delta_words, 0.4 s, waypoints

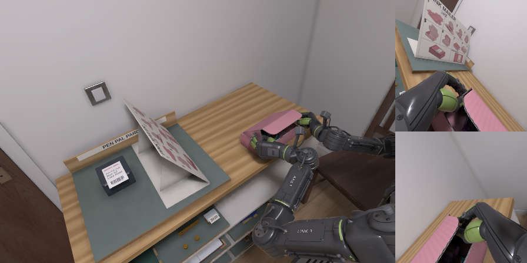R 334 688 818, -78 30 55, 57 -2 82, 0, tips 17 41 124, 28 59 128, 5 54 125, -10 42 56, -22 42 51. L 173 680 715, -14 28 95, 99 1 14, 2, tips 15 -41 123, 24 -58 126, 10 -59 129, -10 -43 56, -22 -41 51. Base. Camera 785, -8 66 75, 99 12 0

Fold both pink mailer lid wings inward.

R left 1 down 2 near 6 tipright 1 close 1t502516494i495485496m500494497r500500500l500500500 L right 6 down 2 tipnear 1 cw 2 close 2t502482493i497513495m496518491r500500500l500500500 B500500500
